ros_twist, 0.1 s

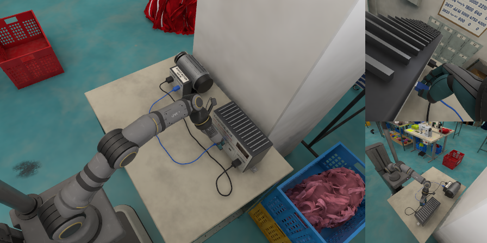R 638 -24 56, 32 -2 -95, -8 -100 0, 11, tips 11 28 104, 18 50 105, 3 52 105. Base. Camera 231 -312 925, 33 43 -84, 82 -57 3

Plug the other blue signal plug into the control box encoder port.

twist: {linear: {x: 0.019, y: 0.007, z: -0.001}, angular: {x: 0.00, y: -0.04, z: -0.06}}
gripper: {position: 0.000}
thumb: {thumb_x: 0.000, thumb_y: 0.000, thumb_z: 0.000}
index: {index_x: 0.000, index_y: 0.000, index_z: 0.000}
middle: {middle_x: 0.000, middle_y: 0.000, middle_z: 0.000}
cmd_vel: {linear: {x: 0.000, y: 0.000}, angular: {z: 0.00}}
